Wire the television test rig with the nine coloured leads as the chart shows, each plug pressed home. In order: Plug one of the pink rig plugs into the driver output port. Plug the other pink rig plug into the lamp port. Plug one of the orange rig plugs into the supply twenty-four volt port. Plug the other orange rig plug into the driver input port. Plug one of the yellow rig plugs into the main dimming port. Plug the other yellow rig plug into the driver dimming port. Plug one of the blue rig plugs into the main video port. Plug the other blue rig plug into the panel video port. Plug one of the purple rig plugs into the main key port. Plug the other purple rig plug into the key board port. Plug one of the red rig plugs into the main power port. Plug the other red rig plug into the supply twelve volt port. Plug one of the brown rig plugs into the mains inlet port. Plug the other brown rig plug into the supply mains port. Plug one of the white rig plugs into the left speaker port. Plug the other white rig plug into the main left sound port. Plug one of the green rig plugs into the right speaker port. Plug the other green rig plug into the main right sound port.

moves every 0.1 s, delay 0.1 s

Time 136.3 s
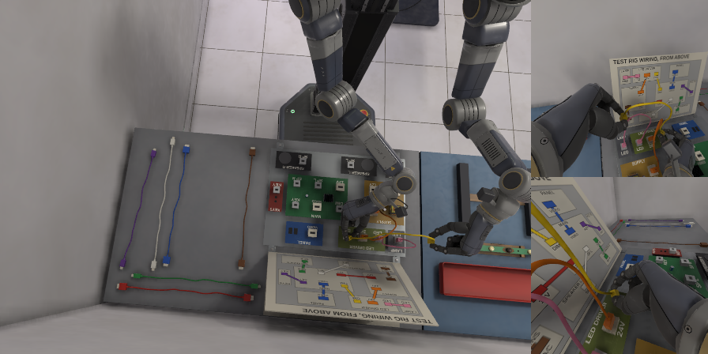C576 R568790277491573432400493506000t512537623i528555625m506545563r490543556l478542551e552746370 L612741270439579499498500600003t515467624i516442626m507455563r490457556l478458551e643745361

R499497502508501498500t511505499i491492497
R500497502511502497500i496490496
R501499502512503497500t511511497i500487495
R501499502512503497500t508514495i501485494
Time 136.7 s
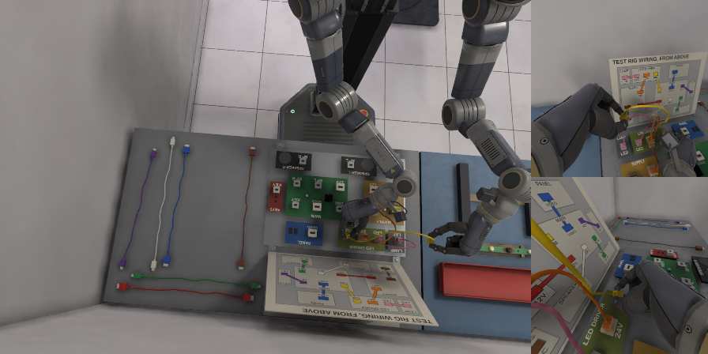C576 R567789278491579440400494507002t514535624i517560626m506545563r490543556l478542550e553744368 L612741270439579499498500600003t515467624i516442626m507455563r490457556l478458551e643745361

R499499502513503497500t498515495i502485494
R499498501509502498500t497511496i502489496
R499498502504501499500t496507498i501493498
R499499502
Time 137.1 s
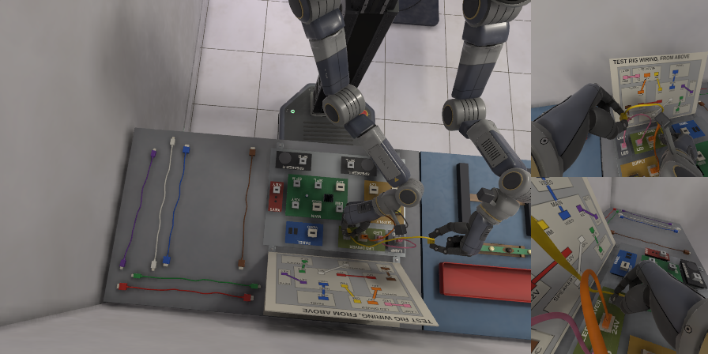C576 R568789278492589455401496510000t516538623i517553624m506545563r490543556l478542550e556739363 L612742269439579499498500600003t515467624i516442626m507455563r490457556l478458551e643745361

hold
hold
R499497501
R499495501
